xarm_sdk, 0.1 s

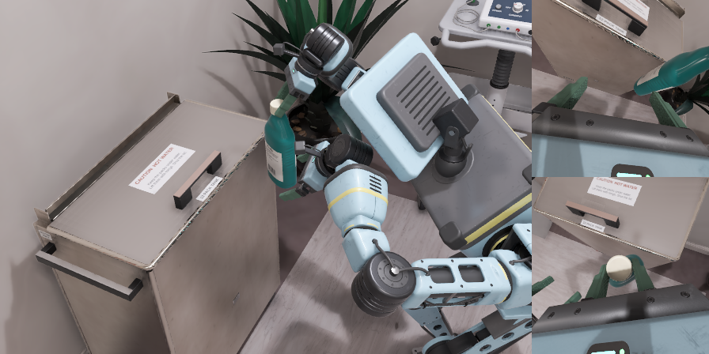R 506 -324 1011, 56 -5 -82, -8 -100 1, 40. L 508 -143 926, 49 -55 -68, -55 -80 25, 110. Camera 731 914 1858, -11 -75 -65, -98 18 -5
right.set_servo_cartesian([506.3, -324.5, 1011.5, 179.4, -34.5, -4.2])
right.set_gripper_position(309)
left.set_servo_cartesian([508.2, -143.4, 925.5, 160.0, -44.0, -20.4])
left.set_gripper_position(850)

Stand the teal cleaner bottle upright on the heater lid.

right.set_servo_cartesian([506.1, -321.8, 1071.4, 179.4, -35.2, -3.3])
right.set_gripper_position(4)
left.set_servo_cartesian([517.0, -153.0, 928.2, 157.7, -52.6, -23.2])
